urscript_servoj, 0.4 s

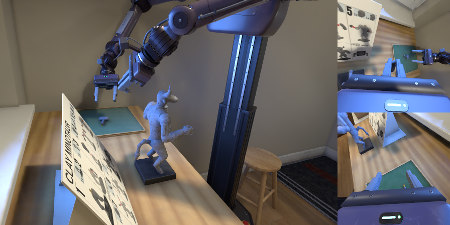R joints 5 81 -60 83 -1 31 60, 401 -424 146, 51 53 -67, 63 -77 -14, 69. L joints 84 9 -112 76 -23 9 -51, 524 -176 283, 10 -68 -72, -57 -64 52, 11. Torso joints 945. Base. Camera 1006 368 474, -76 -55 -36, -61 79 8
servoj([0.0952, 1.4212, -1.0488, 1.4570, -0.0095, 0.5471, 1.0498]) # right
rq_move(95) # right
servoj([1.4656, 0.1504, -1.9578, 1.3266, -0.4059, 0.1536, -0.8876]) # left
rq_move(229) # left
set_torso([0.945])
set_base([0.000, 0.000, 0.0000])

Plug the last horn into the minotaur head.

servoj([0.2697, 1.2829, -1.1894, 1.0814, -0.2857, 0.7857, 0.5893]) # right
servoj([1.5644, 0.1789, -2.0345, 1.4475, -0.3907, 0.1293, -1.0854]) # left
rq_move(255) # left
